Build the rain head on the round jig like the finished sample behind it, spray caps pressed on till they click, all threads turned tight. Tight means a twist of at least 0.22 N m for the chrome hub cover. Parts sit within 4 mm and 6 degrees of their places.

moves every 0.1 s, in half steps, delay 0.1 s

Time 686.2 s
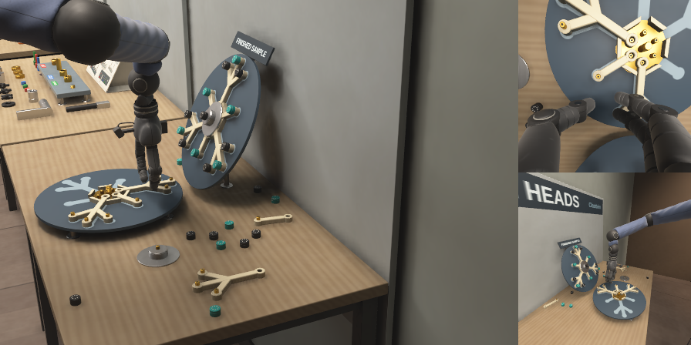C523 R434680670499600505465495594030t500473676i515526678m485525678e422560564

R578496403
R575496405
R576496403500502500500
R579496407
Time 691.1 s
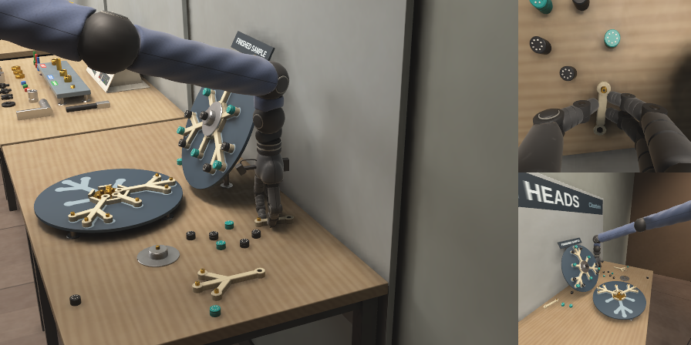C523 R506700658500600503474497597009t500480675i515513677m485512677e427573592

R493504503t500528487
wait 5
R493502503
hold
R493490503
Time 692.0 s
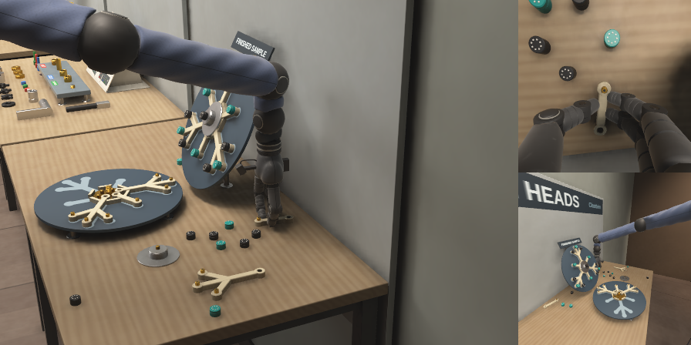C523 R506700658500600503474497597009t500480675i515513677m485512677e427573592

R493470503
R483444493
R460424476
R432428460500498500500e490454415
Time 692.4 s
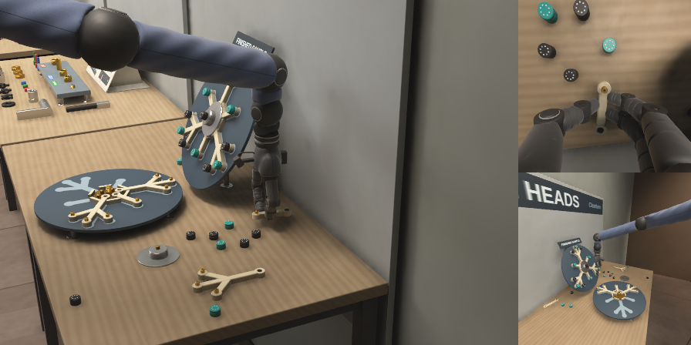C523 R500688656500600503474497597009t500480675i515513677m485512677e426567583

R408446448500496502500e484450405
R394464449502494502500
R384472457502494502500
R379480471
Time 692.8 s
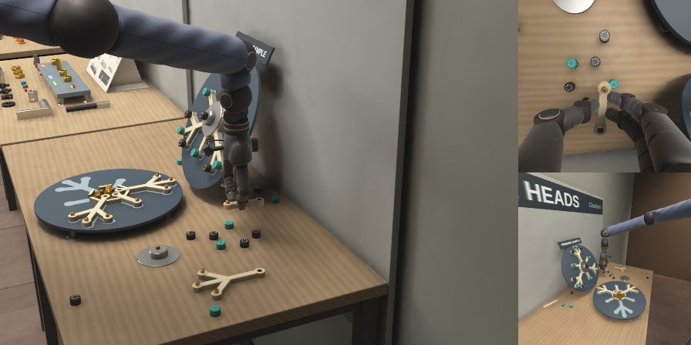C523 R478681646501600504470497595009t500480675i515513677m485512677e422556561

R377484484499496504500
R374488500499494504500
R375494513500494502500
R375496523502494502500
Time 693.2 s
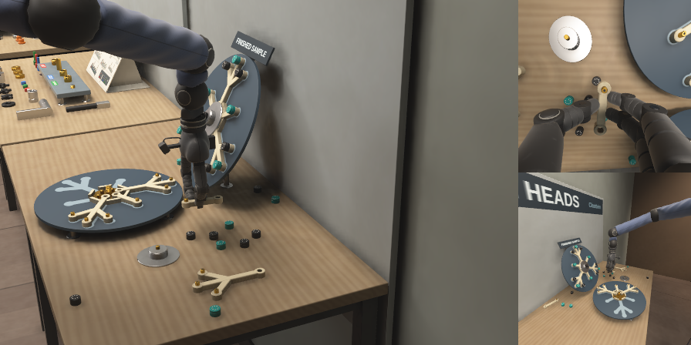C523 R452680647500600503467497594009t500480675i515513677m485512677e418551551

R379496527
R379496534500496502500
R380496540500494502500
R381496544
